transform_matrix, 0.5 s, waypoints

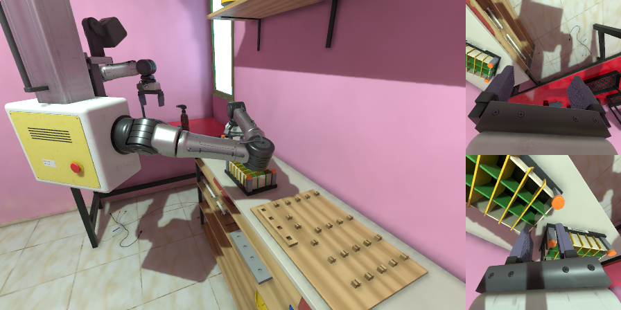R 443 -432 154, 0 0 -100, -2 100 0, 42. L 448 12 336, 0 0 -100, 0 100 0, 94. Base. Camera -544 -677 557, 88 23 -41, 25 -97 -1
right matrix: -1.000 -0.021 0.005 0.443 -0.021 1.000 -0.003 -0.432 -0.005 -0.003 -1.000 0.154; gripper: 0.042
left matrix: -1.000 0.000 -0.001 0.448 0.000 1.000 0.000 0.012 0.001 0.000 -1.000 0.336; gripper: 0.094
base: 0.000 0.000 0.000

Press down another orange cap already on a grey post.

right matrix: -1.000 -0.028 0.005 0.416 -0.028 1.000 -0.001 -0.400 -0.005 -0.001 -1.000 0.133
left matrix: -1.000 0.000 0.000 0.449 0.000 1.000 0.000 0.012 0.000 0.000 -1.000 0.336
